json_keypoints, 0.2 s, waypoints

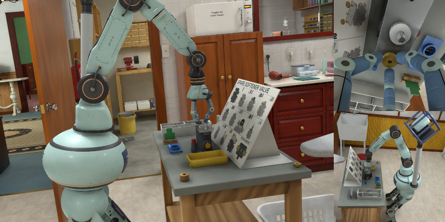R 393 -3 123, 0 0 -100, -97 22 0, 25, tips 0 -20 147, 17 10 147, -18 10 147. Base. Camera 99 -1384 449, 11 97 -19, 99 -13 -9
{"arm": {"points": [393.5, -3.1, 243.1, 414.9, -7.9, 123.0, 371.5, 2.1, 123.1], "thumb": [0.0, -20.4, 146.6], "index": [17.3, 10.4, 146.7], "middle": [-17.6, 10.1, 146.5]}, "base": [0.0, 0.0, 0.000]}

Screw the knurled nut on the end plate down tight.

{"arm": {"points": [393.2, -3.3, 243.2, 405.4, -6.0, 123.2, 380.4, -0.2, 123.3], "thumb": [0.0, -15.4, 146.6], "index": [13.3, 7.4, 146.7], "middle": [-13.6, 8.1, 146.5]}}
